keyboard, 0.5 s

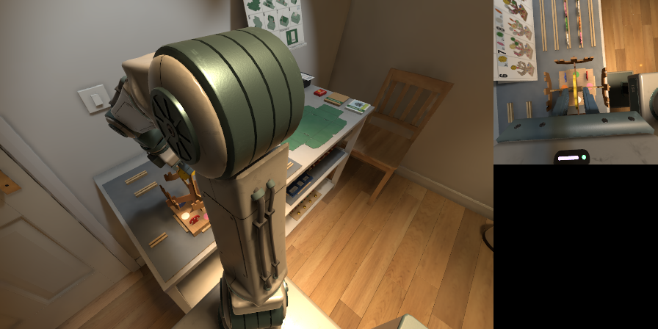R -180 443 440, 27 93 26, 71 0 -71, 26. Base. Camera 684, 0 70 71, 100 0 0

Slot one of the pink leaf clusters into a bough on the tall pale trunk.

> d4 r31 w3
